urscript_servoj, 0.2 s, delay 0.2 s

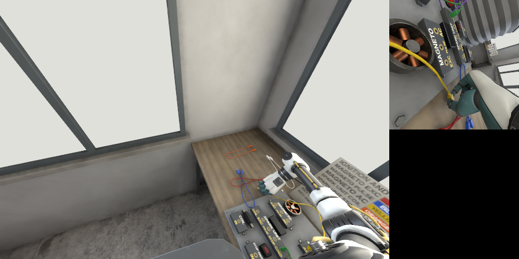R joints 4 52 69 94 -94 -146, 327 -485 19, 37 20 -91, -47 88 0, 1, tips 15 34 124, 16 56 125, 7 44 68, -10 40 60, -21 40 55. Torso joints 443. Base. Camera 84 -41 739, 75 -19 -63, -25 -97 -1
servoj([0.0687, 0.9136, 1.1964, 1.6426, -1.6343, -2.5404])
rq_move(253)
set_thumb([0.015, 0.034, 0.124])
set_index([0.016, 0.056, 0.125])
set_middle([0.007, 0.044, 0.068])
set_ring([-0.010, 0.040, 0.060])
set_little([-0.021, 0.040, 0.055])
set_torso([0.443])
set_base([0.000, 0.000, 0.0000])

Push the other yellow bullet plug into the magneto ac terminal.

servoj([0.0523, 0.9319, 1.2276, 1.6629, -1.6253, -2.5118])
rq_move(254)
set_thumb([0.017, 0.052, 0.118])
set_index([0.019, 0.039, 0.118])
set_middle([0.007, 0.044, 0.064])
set_ring([-0.010, 0.041, 0.057])
set_little([-0.021, 0.041, 0.052])
set_base([0.000, 0.000, 0.0002])
